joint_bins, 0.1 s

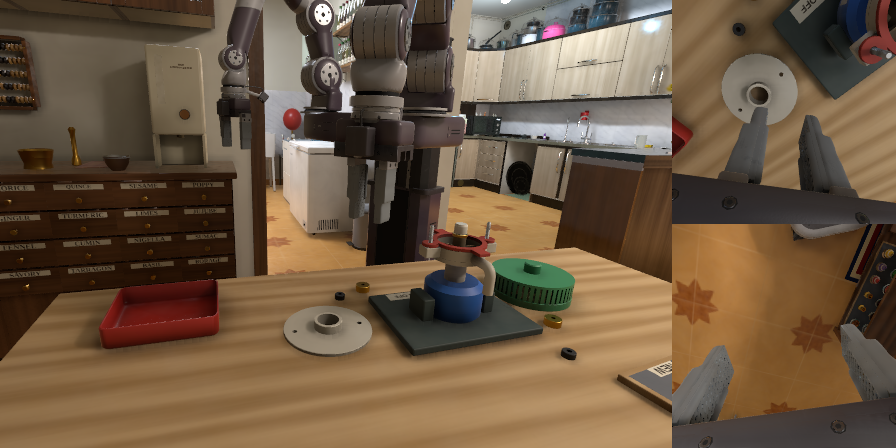R joints 16 8 27 124 0 20 -16, 321 -261 226, 0 0 -100, 0 100 0, 94. L joints 26 40 26 73 0 41 -15, 486 390 182, 1 0 -100, -19 98 0, 29. Torso joints 804. Base. Camera 873 717 305, -68 -68 -27, -72 70 3

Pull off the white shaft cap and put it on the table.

128 128 128 128 128 128 128 255 137 119 132 137 128 123 119 80 128 128 128 128
